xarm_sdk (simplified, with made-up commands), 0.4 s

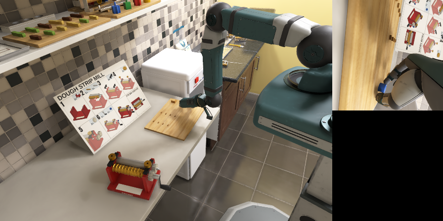R 596 -66 883, 54 -58 -61, 76 65 6, 12, tips 15 28 124, 16 66 125, 6 44 75. Base. Camera -51 699 1585, 59 -55 -59, -72 -69 -8
arm.set_servo_cartesian([596.3, -66.2, 883.5, 174.8, 52.5, 126.6])
arm.set_gripper_position(104)
arm.move_thumb(15.3, 28.0, 123.9)
arm.move_index(15.6, 66.1, 125.0)
arm.move_middle(6.4, 43.5, 74.6)
base.move(0.0, 0.0, 0.0)

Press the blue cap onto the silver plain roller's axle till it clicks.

arm.set_servo_cartesian([594.4, -65.1, 883.3, 174.8, 52.5, 126.6])
arm.set_gripper_position(106)
arm.move_thumb(15.4, 27.6, 123.9)
arm.move_index(15.5, 66.5, 125.0)
arm.move_middle(6.2, 43.4, 74.4)
base.move(-0.1, 0.0, 0.0)
